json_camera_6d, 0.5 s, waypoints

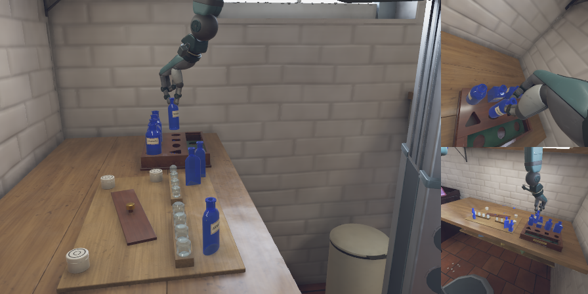R -144 -142 1087, 1 96 27, -82 -15 55, 5, tips 16 33 125, 15 60 126, 7 45 63. Camera 1159, 0 -96 -28
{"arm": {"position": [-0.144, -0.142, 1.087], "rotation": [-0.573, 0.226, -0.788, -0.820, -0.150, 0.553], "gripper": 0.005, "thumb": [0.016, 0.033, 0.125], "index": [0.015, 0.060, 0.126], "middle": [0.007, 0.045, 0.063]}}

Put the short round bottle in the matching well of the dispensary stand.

{"arm": {"position": [-0.158, -0.162, 1.240], "rotation": [-0.706, 0.197, -0.680, -0.708, -0.192, 0.679], "gripper": 0.000, "thumb": [0.016, 0.042, 0.122], "index": [0.017, 0.050, 0.123], "middle": [0.007, 0.045, 0.062]}}
